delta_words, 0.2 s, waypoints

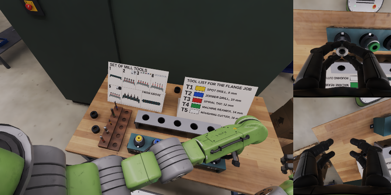R 596 642 123, -1 100 0, -88 -1 48, 40, tips 19 -28 147, 18 28 147, -18 28 146, -18 -28 146. L 349 699 213, 0 100 0, -98 0 21, 3, tips 19 9 146, 18 -10 145, -18 -10 145, -18 10 145. Base. Camera 881, 0 79 62, 100 0 0

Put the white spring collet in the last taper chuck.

R left 1 tipaway 0 open 1t500499499i500500500m500500500 L down 19 tipaway 0 close 3t499493497i501511496m501512495r501489495 B500500500
